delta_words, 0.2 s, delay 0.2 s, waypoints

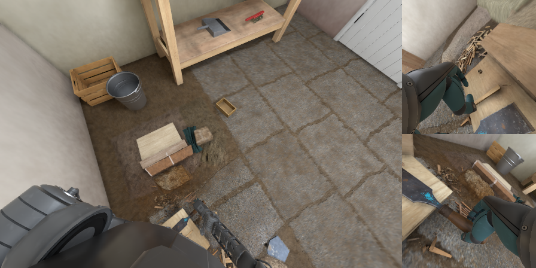R -15 1084 -138, 5 100 -5, -71 7 70, 27, tips 15 22 125, 20 65 126, 4 64 125, -12 64 122. L -94 1008 -308, 13 99 11, -68 1 74, 12, tips 17 -28 106, 17 -66 108, 7 -43 74, -10 -40 66. Base. Camera 1155, 0 93 36, 100 0 0

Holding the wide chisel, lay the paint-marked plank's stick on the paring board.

R up 2 tipaway 0 open 28t500490499i500516499m500517500r500516500 L up 28 away 2 tipaway 0 close 1t500500500i500500500m500500500r500500500 B500500500
